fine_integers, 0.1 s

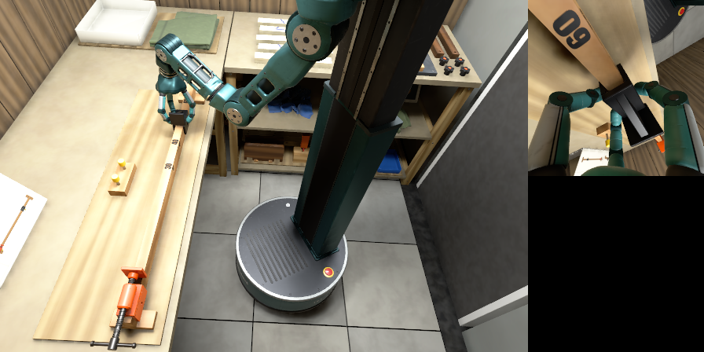R 351 -325 76, 9 37 -92, -6 93 37, 42, tips 0 -25 150, 34 20 153, -20 12 149. Base. Camera 469 527 843, -29 -53 -79, -90 43 5
35139,-32545,7647,-573,29833,5706,4181,0,-2484,14969,3400,1963,15327,-2036,1176,14939,0,0,0

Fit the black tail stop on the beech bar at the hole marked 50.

35137,-32536,7262,-531,29881,5793,2734,0,-1772,14626,769,488,14302,-1049,583,14441,14,0,3
